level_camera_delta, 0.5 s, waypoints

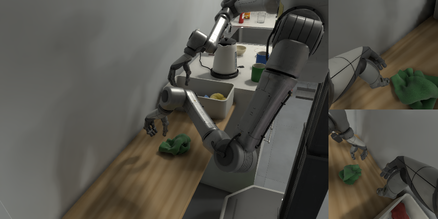R 49 585 1144, 6 97 -25, -98 0 -22, 39, tips 14 23 134, 25 78 136, 7 79 135, -11 79 132. L -66 711 920, 9 99 -5, 87 -10 -48, 35, tips 14 -25 134, 25 -76 136, 7 -77 135, -11 -77 131. Camera 818, -3 54 84, 100 6 0

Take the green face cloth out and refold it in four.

R500500500500500500501t500500500i500500500m500500500r500500500 L508562545500500500500t500500500i500500500m500500500r500500500
